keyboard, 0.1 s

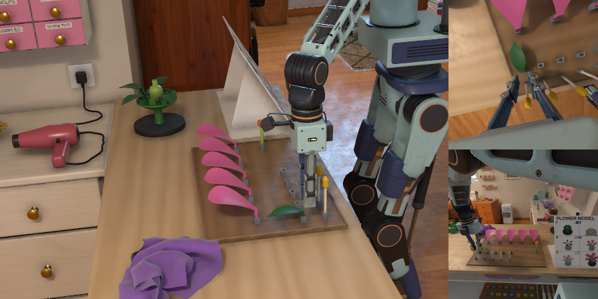R 136 674 1181, 0 100 0, -11 0 99, 24. Base. Camera 1527, -3 42 90, 100 7 0

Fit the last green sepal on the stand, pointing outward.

> f7
